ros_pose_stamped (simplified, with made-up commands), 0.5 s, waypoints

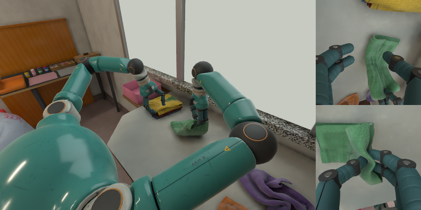R 555 -74 133, 0 2 -100, -36 -93 -2, 1, tips 0 -10 144, 12 8 145, -12 9 145. L 504 136 133, 25 -26 -93, 95 -11 28, 47, tips 0 33 145, 12 -32 147, -12 -31 146. Base. Camera 106 -402 598, 49 67 -56, 77 -63 -8
right_pose: {position: {x: 0.5554, y: -0.0736, z: 0.1330}, orientation: {x: -0.983, y: 0.181, z: 0.004, w: 0.009}}
right_gripper: {position: 0.0011}
right_thumb: {thumb_x: 0.0000, thumb_y: -0.0096, thumb_z: 0.1437}
right_index: {index_x: 0.0115, index_y: 0.0079, index_z: 0.1455}
right_middle: {middle_x: -0.0115, middle_y: 0.0093, middle_z: 0.1449}
left_pose: {position: {x: 0.5039, y: 0.1363, z: 0.1334}, orientation: {x: 0.745, y: 0.641, z: 0.008, w: 0.183}}
left_gripper: {position: 0.0472}
left_thumb: {thumb_x: 0.0000, thumb_y: 0.0328, thumb_z: 0.1452}
left_index: {index_x: 0.0115, index_y: -0.0316, index_z: 0.1465}
left_middle: {middle_x: -0.0115, middle_y: -0.0315, middle_z: 0.1464}
base: {forward: 0.0000, left: 0.0000, turn_left: 0.000}

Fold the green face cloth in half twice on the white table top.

right_pose: {position: {x: 0.5475, y: -0.0843, z: 0.1143}, orientation: {x: -0.980, y: 0.201, z: 0.003, w: 0.009}}
right_gripper: {position: 0.0000}
right_thumb: {thumb_x: 0.0000, thumb_y: -0.0030, thumb_z: 0.1407}
right_index: {index_x: 0.0115, index_y: 0.0018, index_z: 0.1432}
right_middle: {middle_x: -0.0115, middle_y: 0.0055, middle_z: 0.1435}
left_pose: {position: {x: 0.5040, y: 0.1362, z: 0.1334}, orientation: {x: 0.745, y: 0.641, z: 0.009, w: 0.182}}
left_gripper: {position: 0.0474}
left_thumb: {thumb_x: 0.0000, thumb_y: 0.0324, thumb_z: 0.1452}
left_index: {index_x: 0.0115, index_y: -0.0313, index_z: 0.1465}
left_middle: {middle_x: -0.0115, middle_y: -0.0312, middle_z: 0.1464}
